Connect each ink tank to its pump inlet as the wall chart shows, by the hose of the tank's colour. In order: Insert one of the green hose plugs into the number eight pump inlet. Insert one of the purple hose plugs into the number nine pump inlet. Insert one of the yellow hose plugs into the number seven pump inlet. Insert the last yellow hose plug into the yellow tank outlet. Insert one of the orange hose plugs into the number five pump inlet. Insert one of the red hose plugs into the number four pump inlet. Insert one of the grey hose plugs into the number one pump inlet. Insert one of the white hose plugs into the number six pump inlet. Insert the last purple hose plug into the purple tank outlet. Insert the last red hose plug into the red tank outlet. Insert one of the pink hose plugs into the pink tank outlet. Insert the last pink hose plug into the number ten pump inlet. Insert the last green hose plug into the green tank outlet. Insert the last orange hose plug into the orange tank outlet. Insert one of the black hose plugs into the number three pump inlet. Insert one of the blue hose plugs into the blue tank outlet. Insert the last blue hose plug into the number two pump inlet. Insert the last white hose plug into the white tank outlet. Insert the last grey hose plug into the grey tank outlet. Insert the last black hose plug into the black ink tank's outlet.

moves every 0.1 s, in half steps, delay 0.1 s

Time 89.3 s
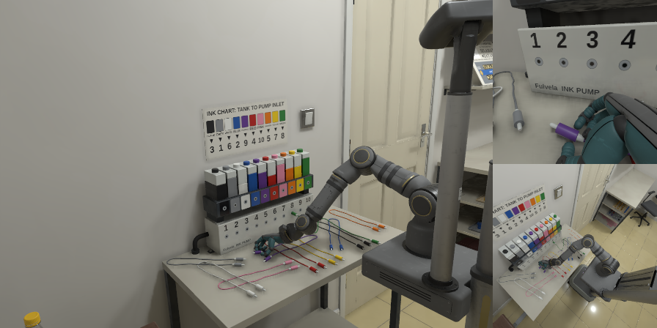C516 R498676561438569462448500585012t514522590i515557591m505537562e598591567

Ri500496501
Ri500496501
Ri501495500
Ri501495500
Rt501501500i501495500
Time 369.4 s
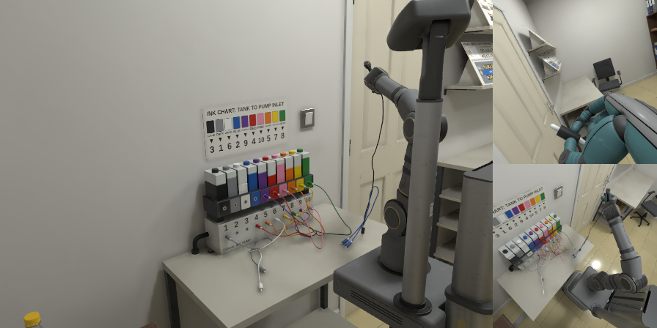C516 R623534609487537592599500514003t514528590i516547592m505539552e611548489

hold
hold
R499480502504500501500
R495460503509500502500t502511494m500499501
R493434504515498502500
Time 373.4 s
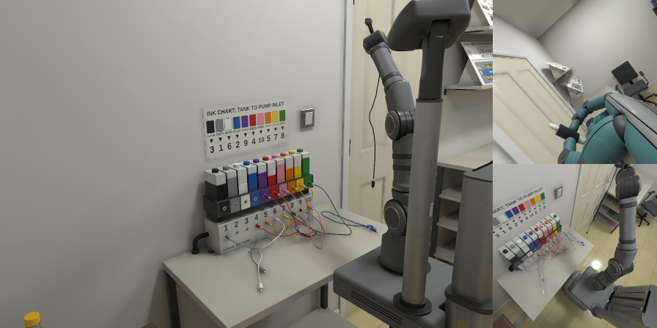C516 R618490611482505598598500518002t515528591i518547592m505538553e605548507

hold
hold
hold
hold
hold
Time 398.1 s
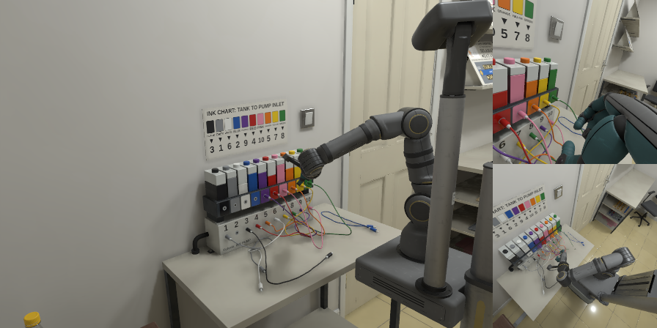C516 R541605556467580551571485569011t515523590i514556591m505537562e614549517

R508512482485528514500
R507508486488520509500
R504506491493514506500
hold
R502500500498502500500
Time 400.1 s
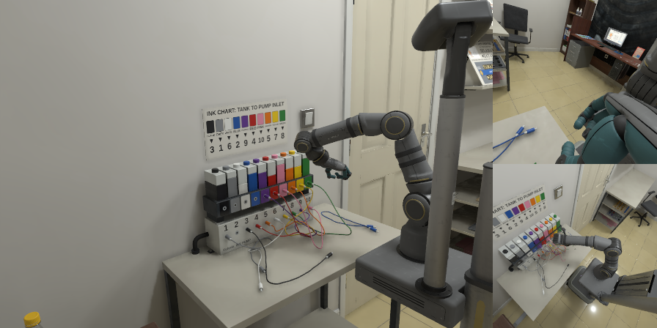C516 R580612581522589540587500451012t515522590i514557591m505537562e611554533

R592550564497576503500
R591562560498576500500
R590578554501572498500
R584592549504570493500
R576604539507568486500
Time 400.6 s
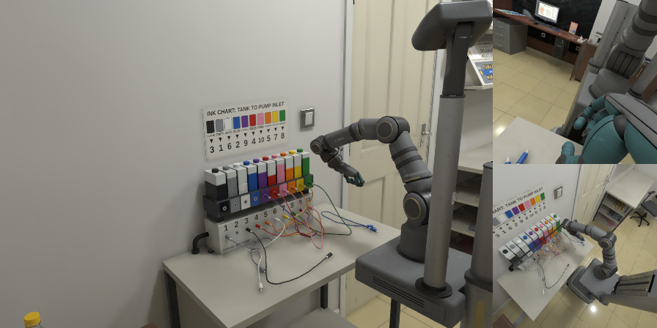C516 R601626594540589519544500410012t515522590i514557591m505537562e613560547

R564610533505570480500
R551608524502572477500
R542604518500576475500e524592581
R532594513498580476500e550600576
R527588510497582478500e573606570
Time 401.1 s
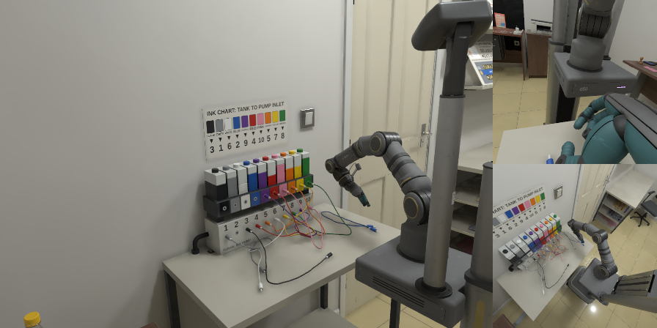C516 R613647599557582496495499400012t515522590i514557591m505537562e614576564

R520578507493584481500e580608556
R518570506491584482500e582606539
R515560502490580486500e579594526
R513550501489572488500e571580511
R508538500492558492500e559562506
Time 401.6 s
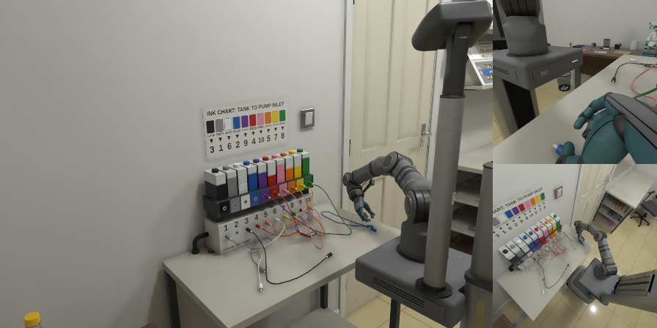C516 R618666600552570451431500428012t515522590i514557591m505537562e631600576

R506530500492546494500e545546499
R502516501497528497500
hold
R500500500
hold
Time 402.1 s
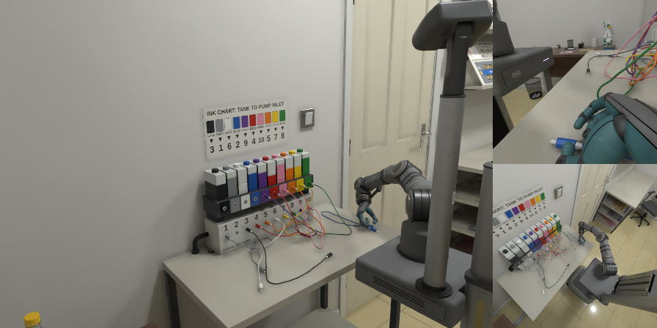C516 R619671599539566435414500448012t515522590i514557591m505537562e640609577

hold
hold
hold
R498500499
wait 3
R504506491510492508500e521484495
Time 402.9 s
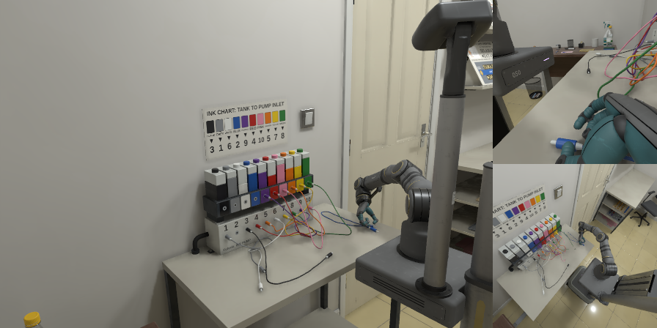C516 R619671599539566436414500448012t515522590i514557591m505537562e640609577

R506510484518488514500e542474487
R508516484517488512500e544480485
R505516488e529498491
R503518495e514512497
R501516498500500502500e508516500
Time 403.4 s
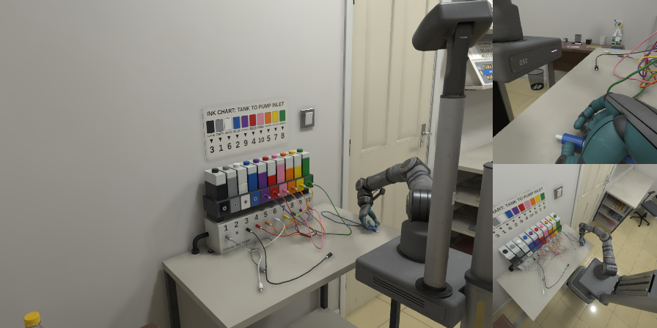C516 R620674597539574444418500443012t515522590i514557591m505537562e646606575

R500512500e504514501
R500506500
R500504500
hold
hold
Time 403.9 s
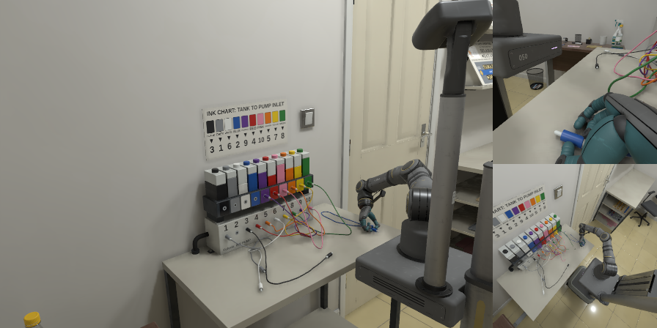C516 R620676596538574444418499443012t515522590i514557591m505537562e648608575

hold
Rt500505500i500495500
Rt500502500
Rt500499500i501495500
Ri501495500
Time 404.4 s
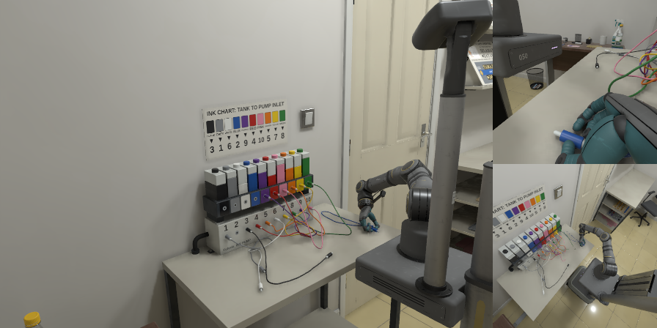C516 R620676596538574444418499443009t515524591i515553592m505537562e648608575

Rt499499500i500495500
Ri500495500
Ri501495500
Ri501495500
Ri501495500
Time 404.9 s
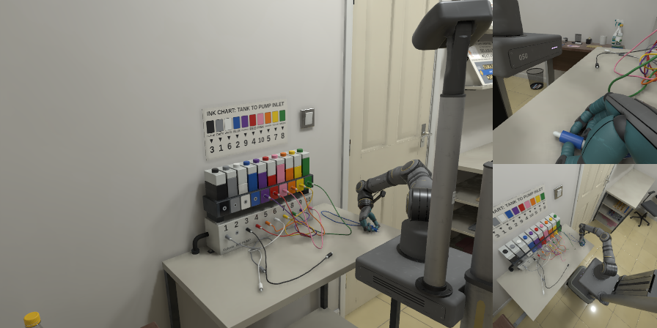C516 R620676596538574444418499443007t514522591i515547592m505537562e648608575

Rt500504499i500497498m500500499
Rt501508497i501495496m500500497
Rt501511496i501493494
Rt501509496m500500497
Rt501510496i502490494m500500497
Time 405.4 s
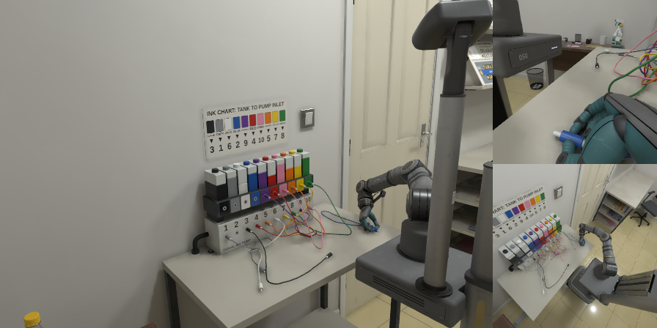C516 R620676596538574444418499443004t515525590i516545592m505537560e648608575

hold
Rm500500497
Rt500505498i502492496
Rm500500498
Rm500500498
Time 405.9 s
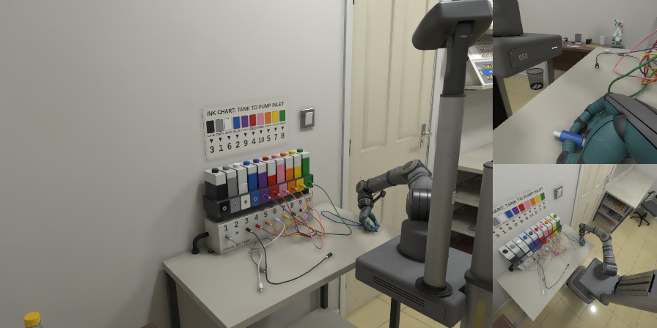C516 R620676596538574444418499443004t515526591i517546592m505537556e648608575

Rm500500498
hold
hold
R500472500502494500500t501507496i498491494m500501499
R500444498502484500500t502510495i499489492
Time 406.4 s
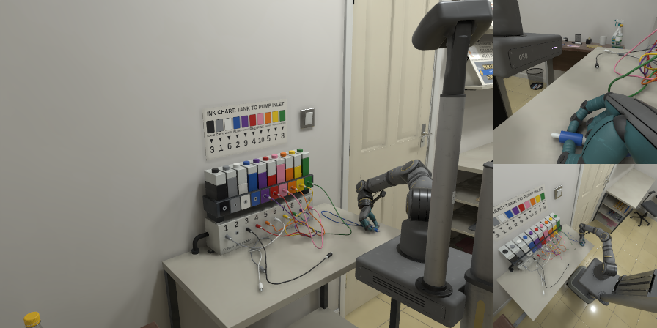C516 R620676596538574444418499443004t514525591i519545593m505537554e648608575

R497412495502466501500
R493396489503450503500t503511494i498488491
R492388485503438505500t503514493i501486490
R492388484503432505500t503516491i503484488
R491390482503428503500t502518490i504483487e463412474
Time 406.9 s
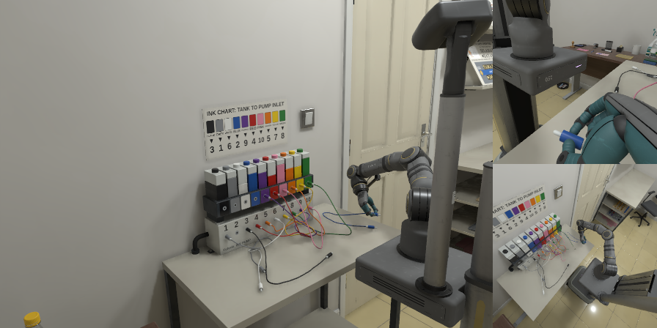C516 R620658595550576459437500423004t515526591i516545592m505538553e646595573

R488394478501426504500t503520488i505481484e441396461
R485396475500424502500t503522487i505479483e424384445
R484398471498426500500i505479482e420386429
R482398467500426498500e425396416
R476400463499426496500e437410406
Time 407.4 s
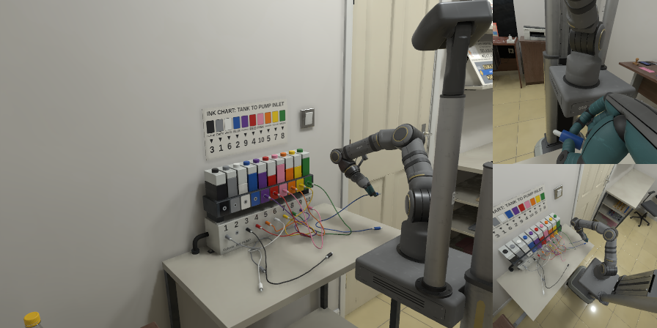C516 R617632591562578497495500400004t515526591i516545593m505538553e633572563

R471402458500426492500e450422399
R468406454501428489500e461434394
R463410450503428489500e473444391
R457414445505430488500t502519488i505481484
R448420441508430490500
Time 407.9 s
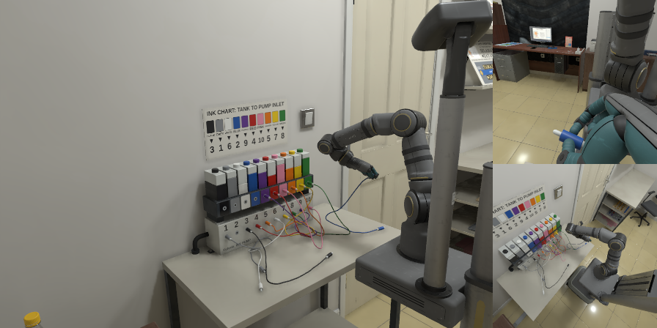C516 R611613583559575530545500411004t515526591i516545593m505538553e622554540

R441428436510432489500t501515491i503484488m500500499
R434436434510432491500t501510495i503488492
R429444431508434492500
R425450430509434494500t501512493i503487490
R419458430509434496500t501514492i504485488
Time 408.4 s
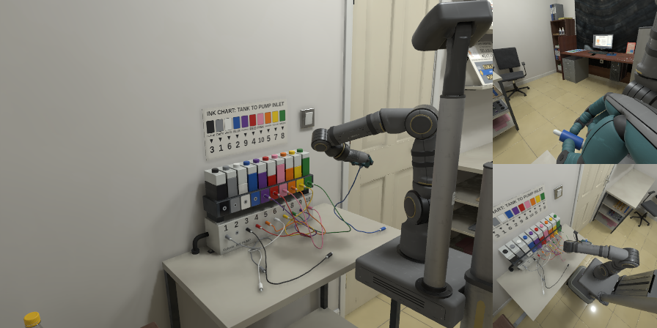C516 R595595568536567565588500452004t515526591i515545593m505538552e621548514

R415466431508436498500t501516491i504483487
R409472432506438499500t502518489i505481485m500500501
R405478435504438499500t502520487i505480482
R402484436504438499500t502521487i505479482e501500496
R399492441502440501500t502519488i505481483
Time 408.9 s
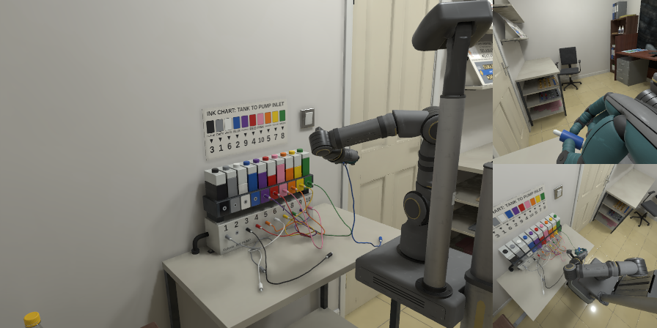C516 R576588554504563578600500495004t515526591i516545593m505538553e624549501

R393498444500442502500t502521486i505479481
R389508453498442500500e453498602
R386518465498446500500e434510615
R383536484496452499500e422520594
R383554502493458498500e421528557
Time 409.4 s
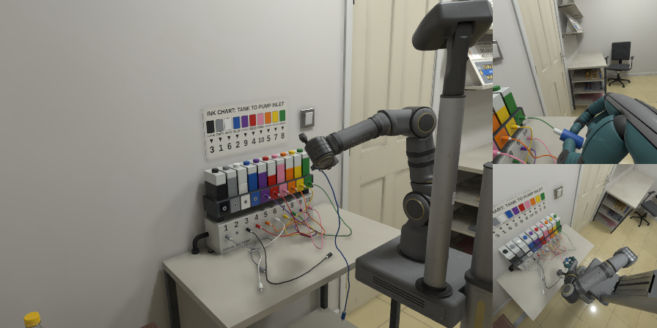C516 R549589540467562571590500543003t515527591i516546593m505538553e617549516

R391570527491468496500e424530542
R404582547490480494500e428538543
R420588567490490494500e430544548
R429594580488496493500
R437592588488500493500
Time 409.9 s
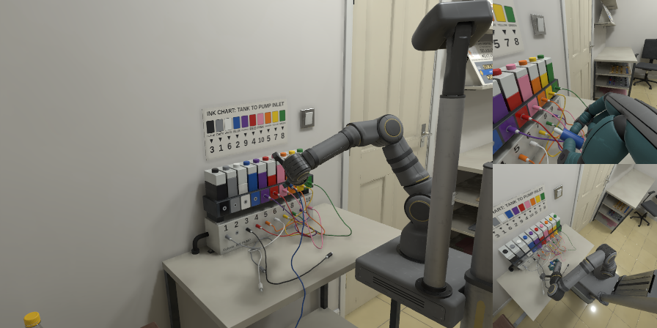C516 R527604545457568560581500559003t515527591i516546593m505538553e599557528

R442592591488502493500
R443588595488502493500
R442582599490502494500
R444568598493502496500
R447554592495500497500
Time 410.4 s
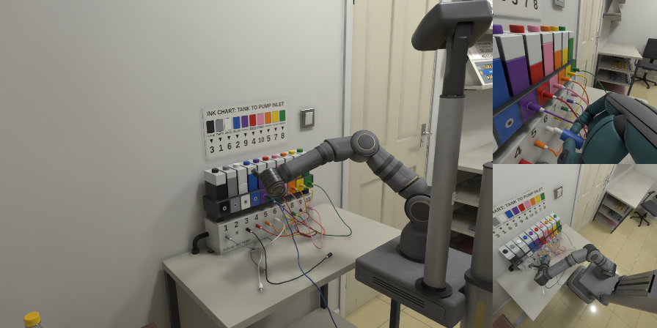C516 R512625566462576553581500558003t515527591i516546593m505538553e585570537

R455536577
R466522562
R481510540500500500500
hold
Rt502519489i505480483
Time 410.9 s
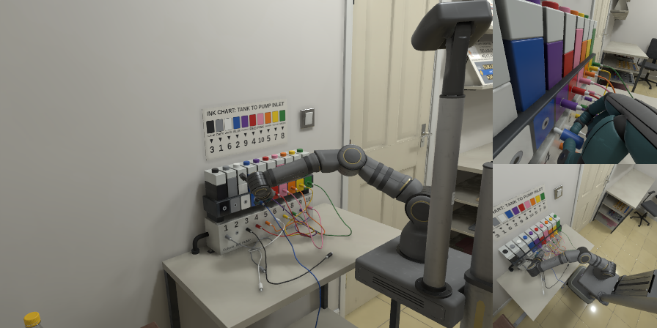C516 R503632580464578551581500558003t515527591i516546593m505538553e577582540

Rt501514492i504483487m500500499
Rt500510495i503487490
Rt500508495i503488491
hold
hold
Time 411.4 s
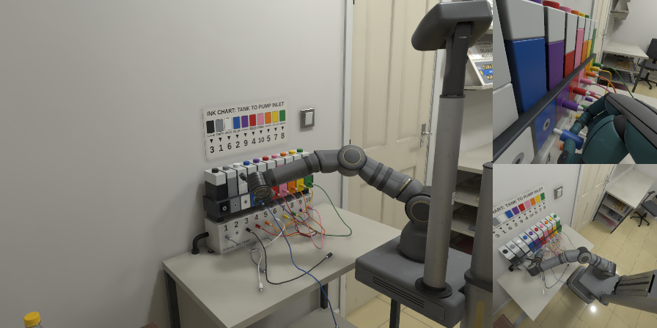C516 R503632580464578551581500558003t514526591i516545592m505538552e577583540

hold
R503498503
hold
hold
hold
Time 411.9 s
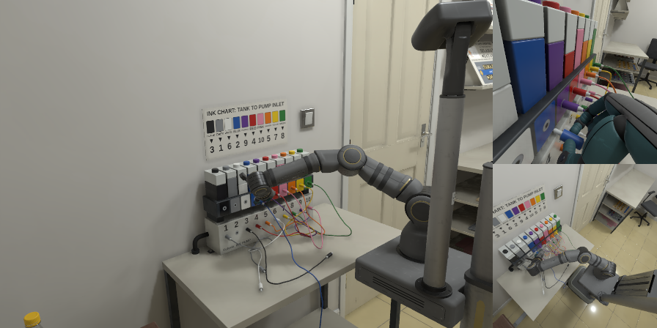C516 R503632581464578551581500558004t514526591i516545592m505538552e577583540

hold
hold
hold
hold
hold
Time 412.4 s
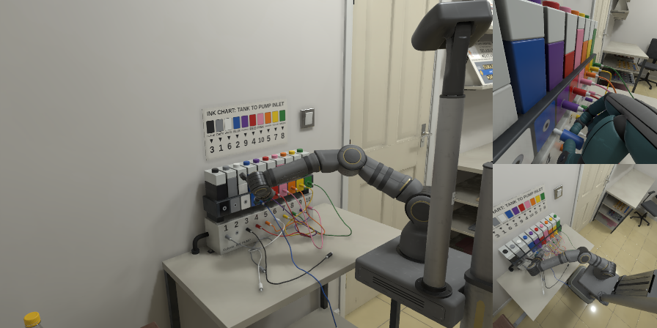C516 R503632581464578551581500558004t514526591i516545592m505538552e577583540

hold
hold
hold
hold
hold
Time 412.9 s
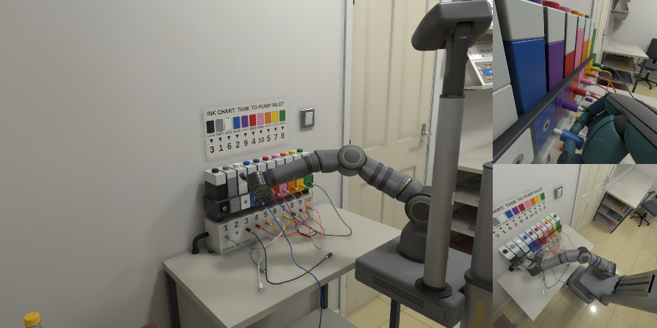C516 R503632581464578551581500558004t514526591i516545592m505538552e577583540

hold
R501498504490504494500
R500498506483506488500
R500498508475508483500
R500498510478508485500
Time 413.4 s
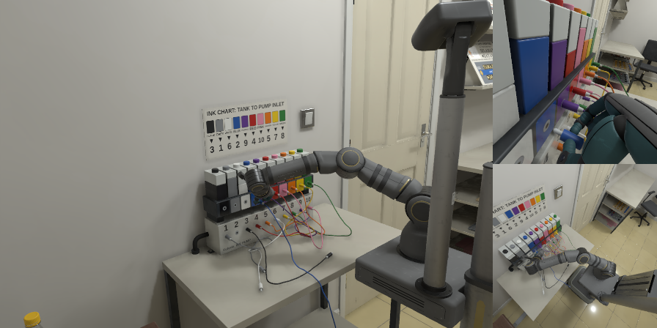C516 R503632581468582547583500556004t514526591i516545592m505538552e576585540

R499498513483506490500
R495498514
R493498514
R495498512
hold
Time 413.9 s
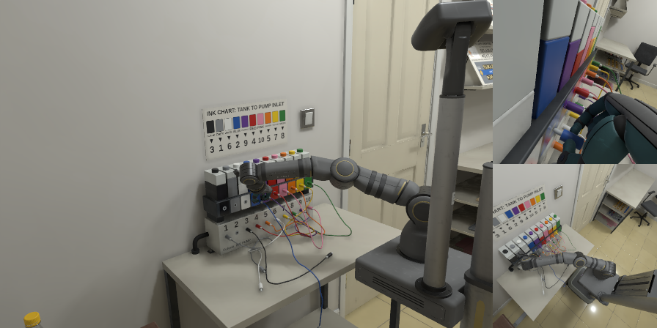C516 R502632583475588540585500553004t514526591i516545592m505538552e571592537

R499498504
hold
hold
Rt500510495i503487490m500500501
Rt500512494i503485489
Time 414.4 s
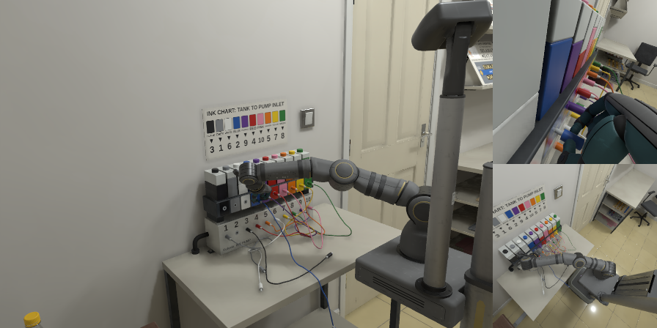C516 R502632584475588540585500553004t514526591i516545592m505538552e570594536

hold
Rt501515493i504484487
Rt502517491i504482485
Rt502519489i505480483
Rt502521488i505479481
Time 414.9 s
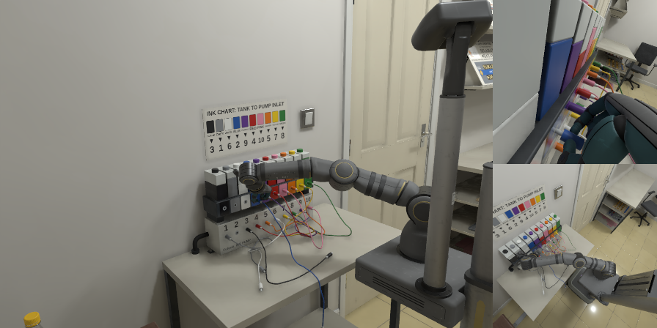C516 R502632584475588540585500553003t514526591i516545592m505538553e570594537

hold
hold
hold
hold
hold
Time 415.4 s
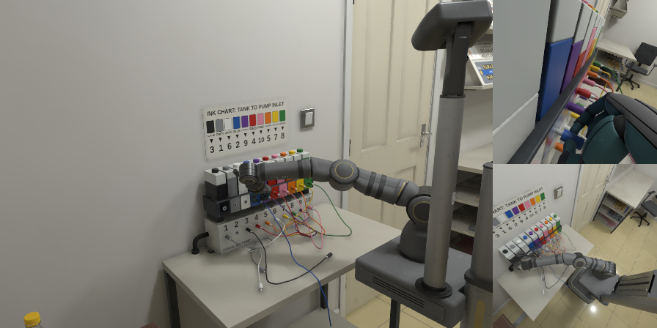C516 R502632584475588540585500553003t514526591i516545592m505538553e570594537

hold
hold
hold
hold
hold
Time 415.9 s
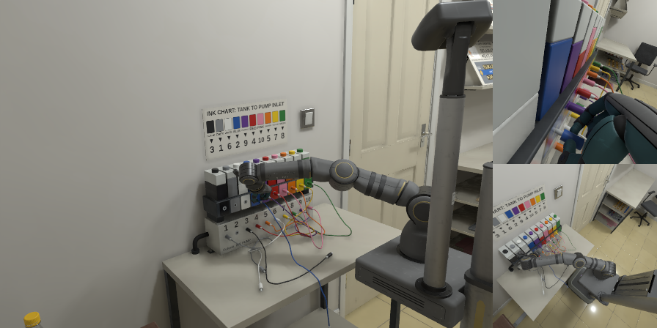C516 R502632584475588540585500553003t514526591i516545592m505538553e570594537

hold
hold
hold
hold
R497498505
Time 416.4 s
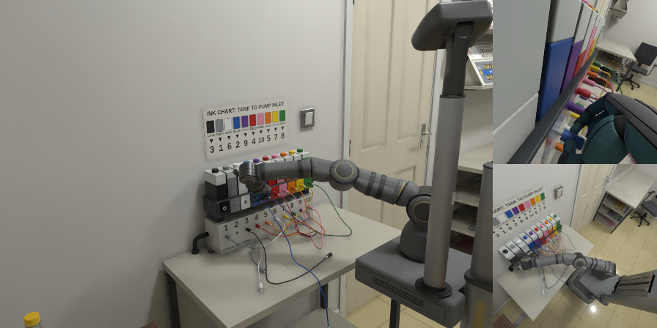C516 R502632584475588540585500553003t514526591i516545592m505538553e570594537

R492496508
R486498512
R488498511e465580441
Re473568451
hold
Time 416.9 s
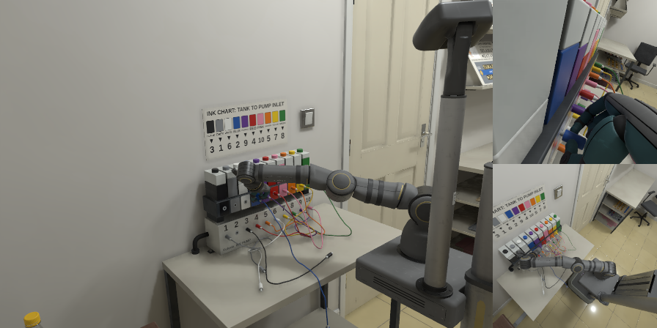C516 R501631585475588540585500553003t512527590i515546593m505538553e566601531

R497502505
hold
hold
hold
hold
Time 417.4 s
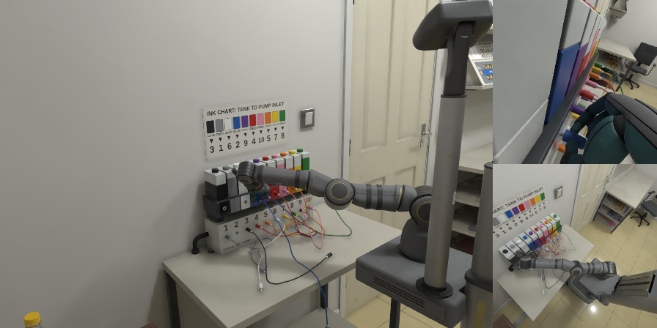C516 R501631585475588540585500553003t512527590i515546593m505538553e564607527

Rt505519489 B498500500
B489500500
B476500500
B467500500
B469500500
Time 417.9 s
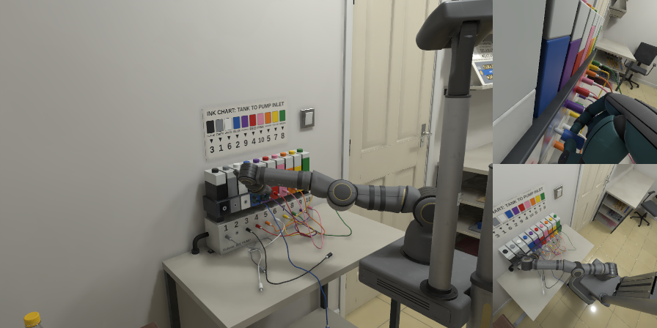C516 R503632581475588540585500553003t514527591i516546593m505538553e567607524

Rt502516492i504481484m500500499 B482500500
Rt502511495i504485488m500500498
Rt502508496i503487490m500500499
hold
Ri503488491m500500501
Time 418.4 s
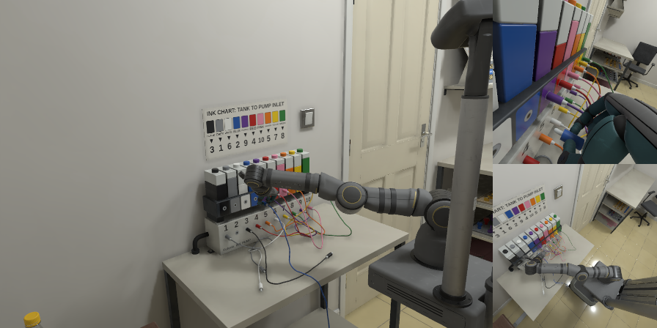C516 R507632576475588540585500553004t514526591i516545592m505538551e572607518

hold
hold
hold
R500496500
R497490495500498502500
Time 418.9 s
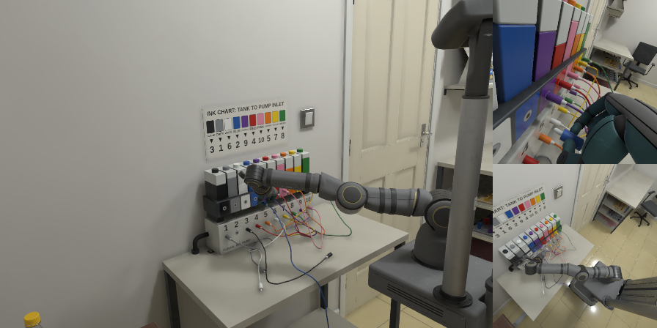C516 R507632575475588540585500553004t515526591i516545592m505538552e572607518

R490478486503496503500e504472501
R484466475506496507500e509460502
R482454469508494508500e515434509
R489448466509496510500e523422509
R503448464508496508500e531412509
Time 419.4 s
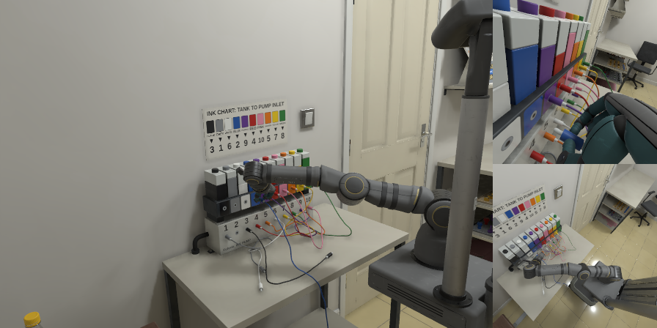C516 R504627571471586542583501556004t515526591i516545592m505538552e573599518

R517450463508500508500e539410507
R533456467510502506500e544410501
R547464474510506506500t500511495i503487490e547416499
R555474482509508504500t501513494i504485488e549426496
R559482487507510502500t501515492i504483486e544440495
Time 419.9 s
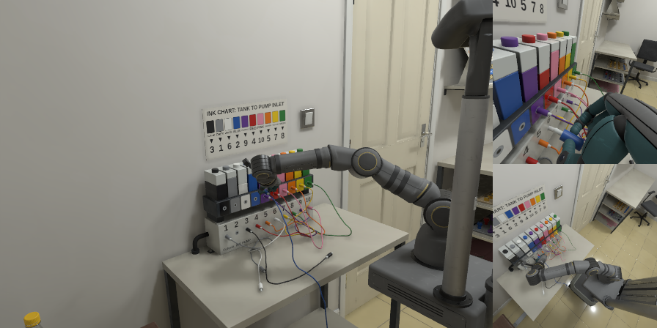C516 R508616564466580549583501556004t515526591i516545592m505538552e582579520

R551488491506508500500t501518490i504482484e535454493
R538492497504506499500t502520489i505480482e524470496
R522496499t502521488i505479481
R511498501
Rt501517491i504482485
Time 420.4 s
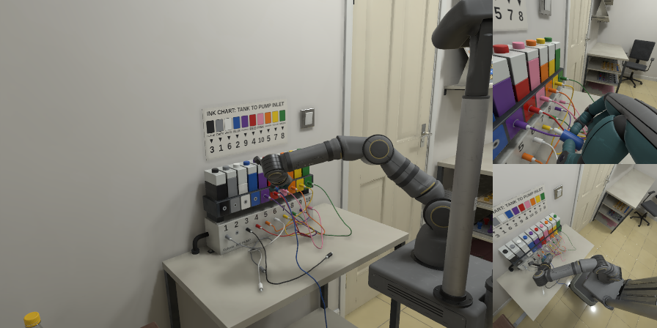C516 R518613562468578554586500551004t515526591i516545592m505538552e589569519

R502500501500502500500t500513494i503485488m500500499
Rt500509496i503488491
hold
R503490503m500500501
R509472504503502503500
